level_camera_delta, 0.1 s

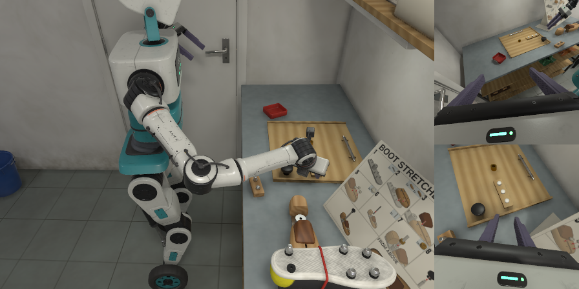R 309 749 808, 33 79 51, 84 -1 -54, 43. L -119 521 1440, 75 59 -28, -36 2 -93, 128. Base. Camera 843, -2 60 80, 100 4 0

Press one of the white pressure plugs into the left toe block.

R515497525502519498492 L500500500 B500500500
